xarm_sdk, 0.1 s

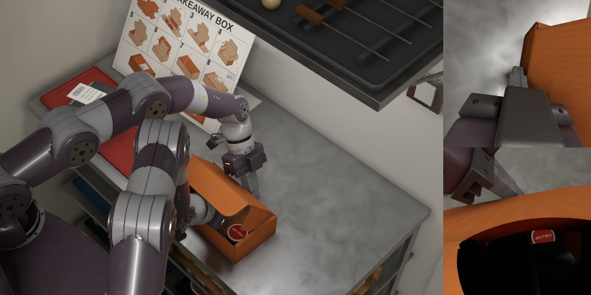R 510 18 41, 76 -4 -65, -5 -100 1, 0. L 564 10 49, -13 -46 -88, -99 6 12, 0. Base. Camera -165 -621 1311, 46 47 -75, 71 -71 0
right.set_servo_cartesian([509.9, 18.4, 41.3, 179.5, -49.3, -2.5])
right.set_gripper_position(0)
left.set_servo_cartesian([563.9, 10.2, 48.7, 172.2, -27.8, -90.0])
left.set_gripper_position(0)
base.move(0.0, 0.0, 0.0)

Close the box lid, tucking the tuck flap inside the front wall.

right.set_servo_cartesian([509.8, 18.9, 33.7, 179.3, -47.1, -2.3])
right.set_gripper_position(45)
left.set_servo_cartesian([563.7, 10.2, 48.5, 172.2, -27.8, -90.0])
left.set_gripper_position(40)
base.move(0.1, 0.0, 0.0)
